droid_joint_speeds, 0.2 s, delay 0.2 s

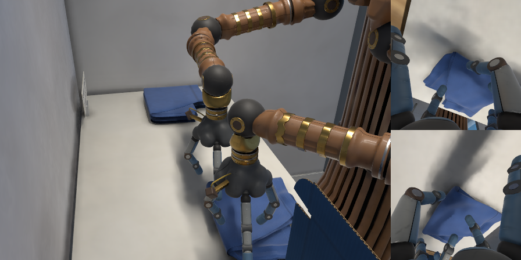R joints -2 79 -92 92 80 -88 -82, 522 232 102, -2 0 -100, -100 7 2, 76, tips 0 -48 179, 144 0 159, 0 48 179, -144 0 160. L joints 87 81 -100 126 -103 88 36, 483 443 101, -3 0 -100, 100 -7 -3, 75, tips 0 47 179, 143 0 160, 0 -48 179, -146 0 157. Torso joints 298. Base. Camera 646 1127 740, -6 -87 -49, -100 6 1

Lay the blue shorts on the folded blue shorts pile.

[-0.01, -0.12, -0.04, -0.11, -0.06, 0.08, -0.07, 0.61, 0.000, 0.000, 0.000, 0.000, 0.000, 0.000, 0.000, 0.000, 0.000, 0.000, 0.000, 0.000, -0.08, -0.07, -0.13, -0.15, -0.08, -0.05, -0.06, 0.61, 0.000, 0.000, 0.000, 0.000, 0.000, 0.000, 0.000, 0.000, 0.000, 0.000, 0.000, 0.000, 0.001, 0.000, 0.000, 0.00]
